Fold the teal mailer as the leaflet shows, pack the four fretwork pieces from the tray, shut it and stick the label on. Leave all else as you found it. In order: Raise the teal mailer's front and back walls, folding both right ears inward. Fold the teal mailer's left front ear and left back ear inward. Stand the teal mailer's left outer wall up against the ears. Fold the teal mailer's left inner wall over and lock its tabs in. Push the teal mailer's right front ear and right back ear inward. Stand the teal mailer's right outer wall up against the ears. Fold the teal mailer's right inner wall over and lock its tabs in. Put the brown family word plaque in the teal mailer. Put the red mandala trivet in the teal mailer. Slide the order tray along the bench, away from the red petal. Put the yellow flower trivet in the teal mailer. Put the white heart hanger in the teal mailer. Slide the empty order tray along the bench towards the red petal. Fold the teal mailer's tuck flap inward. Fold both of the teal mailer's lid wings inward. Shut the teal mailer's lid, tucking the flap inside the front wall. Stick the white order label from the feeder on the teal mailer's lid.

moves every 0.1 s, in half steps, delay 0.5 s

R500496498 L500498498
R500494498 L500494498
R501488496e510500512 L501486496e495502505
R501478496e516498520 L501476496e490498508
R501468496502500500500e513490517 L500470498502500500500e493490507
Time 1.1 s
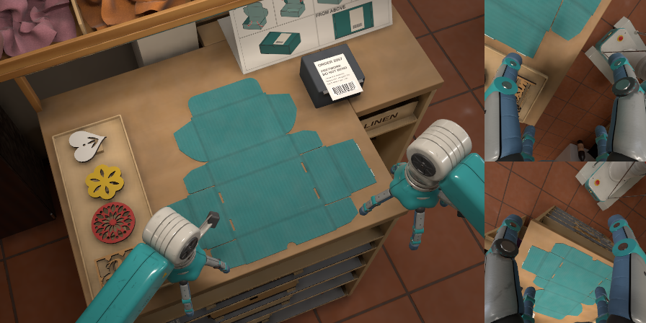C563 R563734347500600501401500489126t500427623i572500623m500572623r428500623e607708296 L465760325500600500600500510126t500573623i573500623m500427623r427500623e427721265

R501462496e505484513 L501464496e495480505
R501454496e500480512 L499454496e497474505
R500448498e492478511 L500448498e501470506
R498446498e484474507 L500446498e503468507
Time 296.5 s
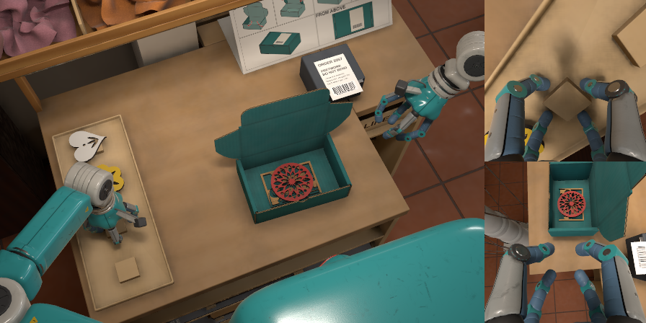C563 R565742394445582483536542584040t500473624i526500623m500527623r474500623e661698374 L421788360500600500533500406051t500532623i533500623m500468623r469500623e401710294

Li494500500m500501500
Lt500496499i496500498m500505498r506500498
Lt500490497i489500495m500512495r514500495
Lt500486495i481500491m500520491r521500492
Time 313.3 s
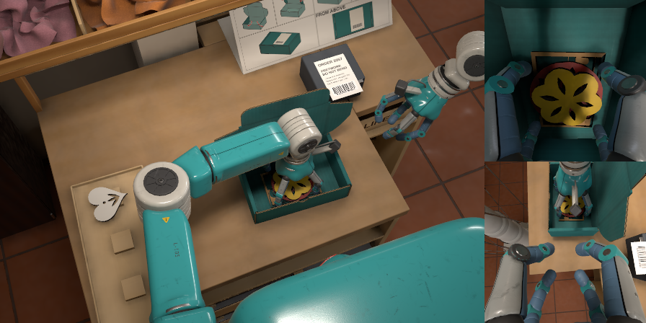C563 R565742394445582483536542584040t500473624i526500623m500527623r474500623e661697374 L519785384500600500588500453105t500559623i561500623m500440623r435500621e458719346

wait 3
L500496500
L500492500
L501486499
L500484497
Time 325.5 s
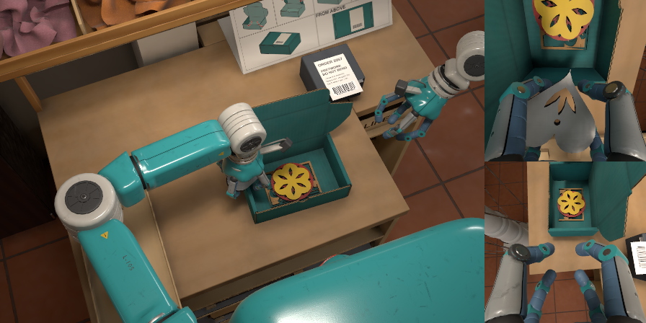C563 R565742394445582483536542584040t500473624i526500623m500527623r474500623e661698374 L498766377500600500588500453046t500530623i530500624m500470623r470500623e439707340

L532522511
L514530506
L501536501
L497536500
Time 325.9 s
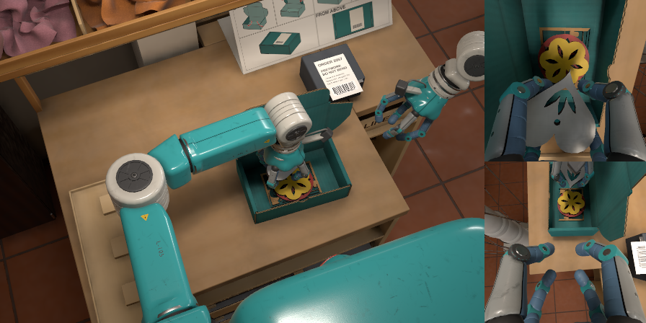C563 R565743394445582483536542584040t500473624i526500623m500527623r474500623e661698374 L514769382500600500588500453046t500530623i530500624m500470623r470500623e453709346

L500534500
L500532500
L499522499
L500508497
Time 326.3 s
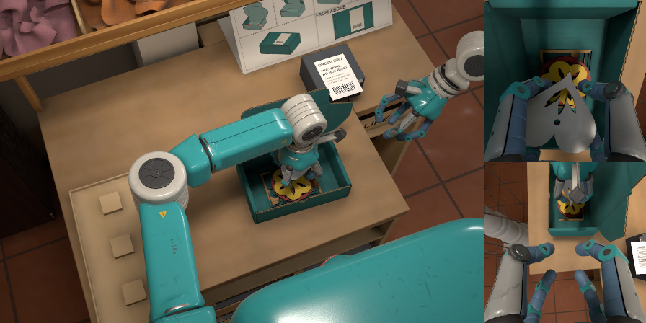C563 R565743394445582483536542584040t500473624i526500623m500527623r474500623e661698374 L519775384500600500588500453046t500530623i530500624m500470623r470500623e458713347

L501500499
hold
Li500500499
hold
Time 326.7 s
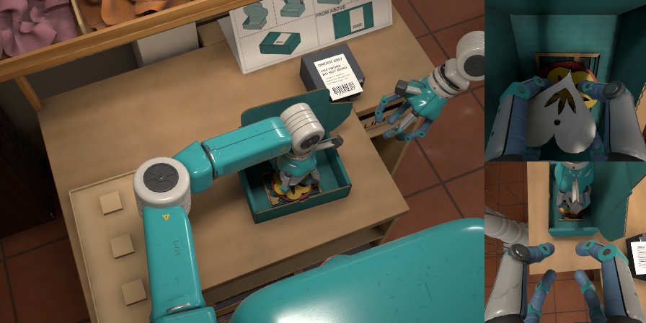C563 R565743394445582483536542584040t500473624i526500623m500527623r474500623e661698374 L519783384500600500588500453046t500530623i530500624m500470623r470500623e458717347

Lt500508500i509500500m500492500r492500500
Lt500516500i517500500m500483500r483500500
Lt500522500i522500500m500477500r472500499
Lr473500498
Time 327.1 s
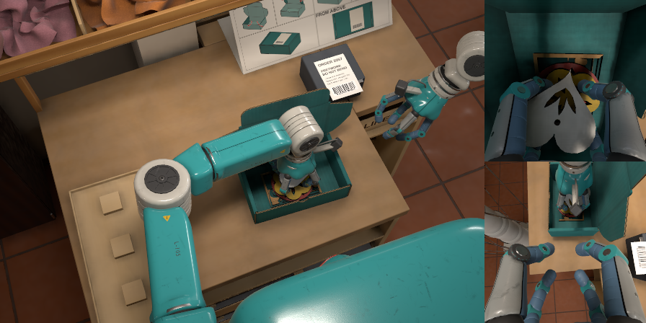C563 R565742394445582483536542584040t500473624i526500623m500527623r474500623e661698374 L519783384500600500588500453046t500530623i530500623m500470623r470500623e458717347

Lr481500497
Lr497500500
Li502500500r505500501
Lr507500501
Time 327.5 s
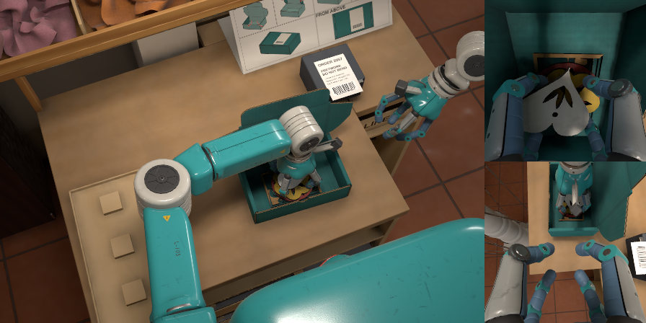C563 R565742394445582483536542584040t500473624i526500623m500527623r474500623e661698374 L519783384500600500588500453083t500549624i547500623m500453624r450500624e458717347

hold
hold
hold
hold
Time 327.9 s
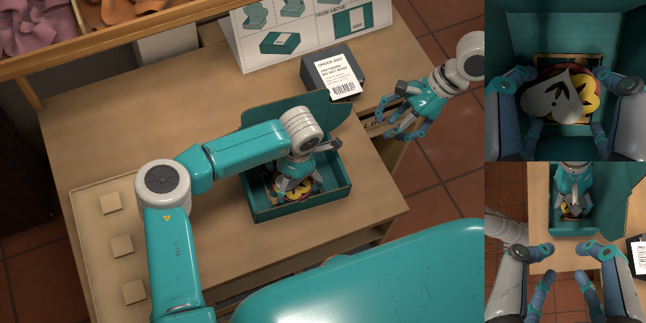C563 R565742394445582483536542584040t500473624i526500623m500527623r474500623e661698374 L519783384500600500588500453094t500554623i553500623m500446623r442500623e458717347

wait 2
L501494499
L501488499
L500484497
L500484497
L501484499
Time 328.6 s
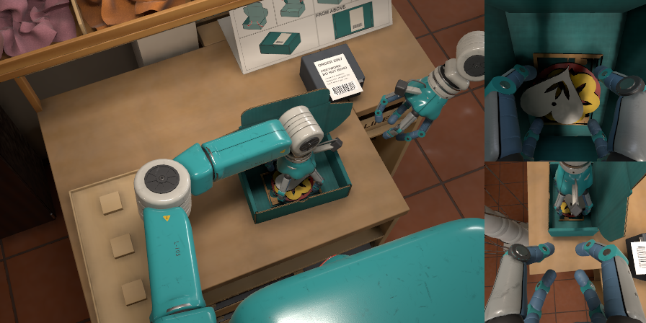C563 R565742394445582483536542584040t500473624i526500623m500527623r474500623e661698374 L519783384500600500588500453094t500554623i554500623m500446623r446500623e458717347

L500482500
L500470497
L502446493
L502444493
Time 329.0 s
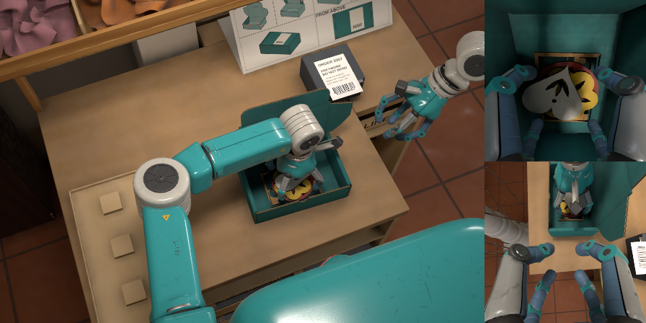C563 R565742394445582483536542584040t500473624i526500623m500527623r474500623e661698374 L519781384500600500588500453094t500554623i554500623m500446623r446500623e458716347

L502470496
hold
hold
hold
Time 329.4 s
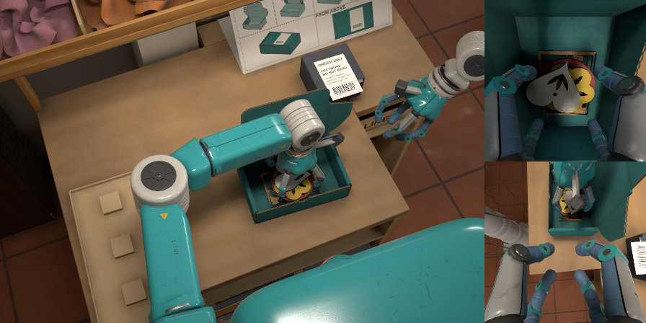C563 R565743394445582483536542584040t500473624i526500623m500527623r474500623e661698374 L519774384500600500588500453094t500554623i554500623m500446623r446500623e457712347

L461478484t500497500i496500500m500504500r505500500
L422462472t500489500i488500500m500511500r513500500
L404470464i488500500m500511500r513500500
L404486461t500492500i488500500m500512500r511500500
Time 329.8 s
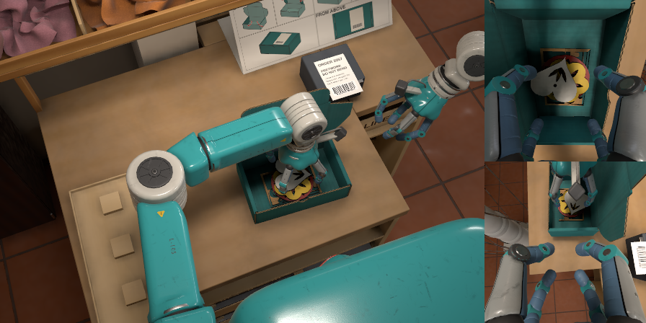C563 R565743394445582483536542584040t500473624i526500623m500527623r474500623e661698374 L520771384500600500588500453094t500554623i554500623m500446623r446500623e457710347

L405494463t500495500i495500500m500505500r505500500
L404496464i496500500m500505500r504500500
L404496464t500496500
L407496461499502501500t500495499i492500499m500508499r508500499
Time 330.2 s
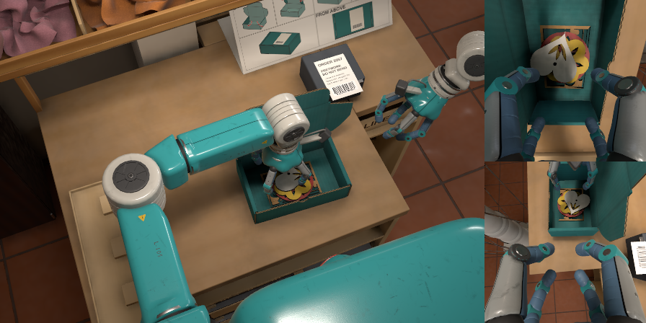C563 R564742394445582483536542584040t500473624i526500623m500527623r474500623e661698374 L506766379500600500588500453077t500545623i545500623m500454623r456500623e443707343

L420502452499514501500t500498500i499500500m500501500r501500500
L434510438500526500500
L440514433500532500500
L442514431499532501500
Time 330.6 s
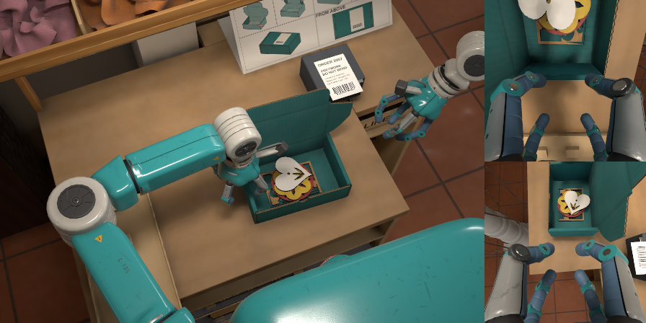C563 R564742394445582483536542584040t500473624i526500623m500527623r474500623e661698374 L485765371500600500588500453065t500540623i539500623m500461623r462500623e425705330

L443516433499532501500
L440516433500532500500
L439514431500532500500
L439514431500532500500
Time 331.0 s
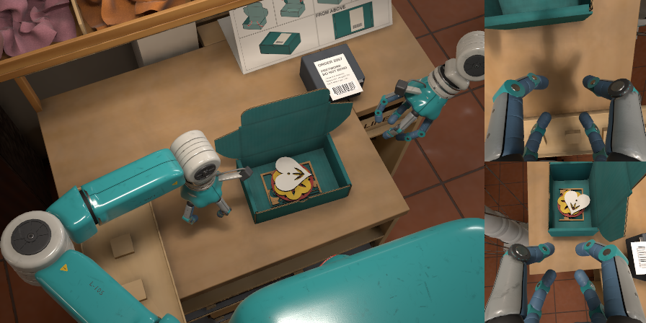C563 R565742394445582483536542584040t500473624i526500623m500527623r474500623e661698374 L469767359500600501579500439062t500538623i537500623m500463623r463500623e411705315

L442516431499532501500
L442516431499532501500
L440514433499532499500
L444512437499530499500
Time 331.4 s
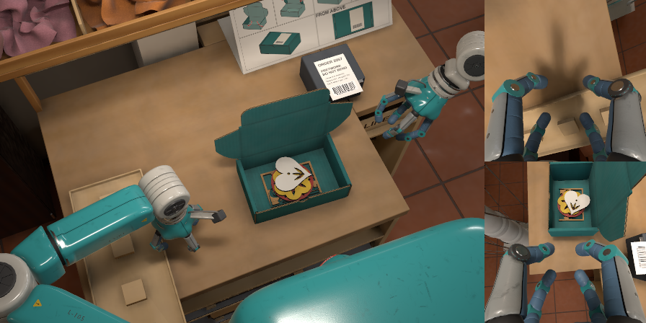C563 R565742394445582483536542584040t500473624i526500623m500527623r474500623e661698374 L455771344500600501562501421062t500538623i537500623m500462623r463500623e402703297

L468508459500520500500
L489502485
hold
hold
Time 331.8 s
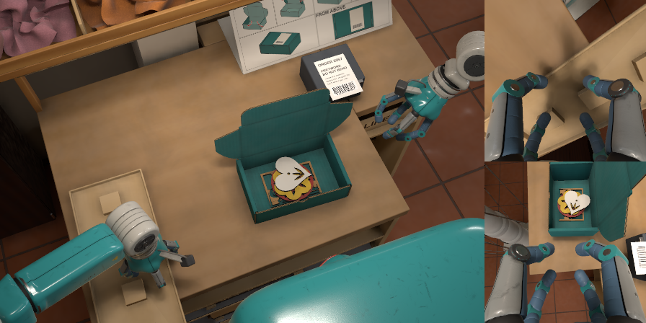C563 R565742394445582483536542584040t500473624i526500623m500527623r474500623e661698374 L442775330500600501541500409062t500538623i537500623m500462623r463500623e398698276

hold
hold
L494510497
L488524492
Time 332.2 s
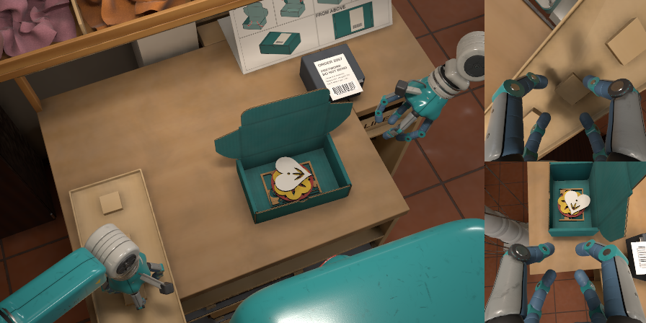C563 R565743394445582483536542584040t500473624i526500623m500527623r474500623e661698374 L438776325500600501533500405062t500538623i537500623m500462623r463500623e398695270

L485530490
L485528492
L492524497
L499520499
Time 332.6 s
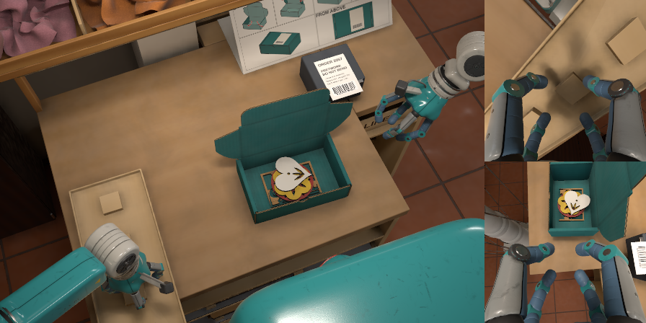C563 R565742394445582483536542584040t500473624i526500623m500527623r474500623e661698374 L437777325500600501533501406062t500538623i537500623m500462623r463500623e398696269

L500518497
L500516497
hold
hold
